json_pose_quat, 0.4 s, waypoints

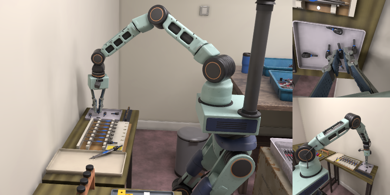R 586 -234 845, 5 -9 -99, 92 38 1, 13. Base. Camera 300 1355 1471, 2 -94 -33, -100 -3 4
{"arm": {"position": [0.586, -0.234, 0.845], "rotation": [0.044, 0.555, 0.830, -0.025], "gripper": 0.013}, "base": [0.000, 0.000, 0.000]}

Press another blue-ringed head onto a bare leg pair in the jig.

{"arm": {"position": [0.552, -0.162, 0.885], "rotation": [0.033, 0.419, 0.907, -0.012], "gripper": 0.000}}
